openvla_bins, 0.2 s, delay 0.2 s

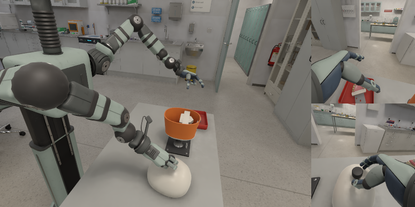R 51 209 615, 45 49 74, 66 38 -65, 44, tips 13 11 104, 20 68 105, 5 68 105, -8 34 55. L 225 -96 931, 25 91 -32, -93 15 -33, 81, tips 13 11 103, 20 -86 105, 5 -90 105, -9 -34 55. Base. Camera 1448, 4 -88 -47

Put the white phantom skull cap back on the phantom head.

128 128 129 128 128 128 77 128 128 128 128 127 128 128 127 128 128 128 128 128 128 128 128 128 128 255 128 128 128 128 128 128 128 128 128 128 128 128 128 128 128
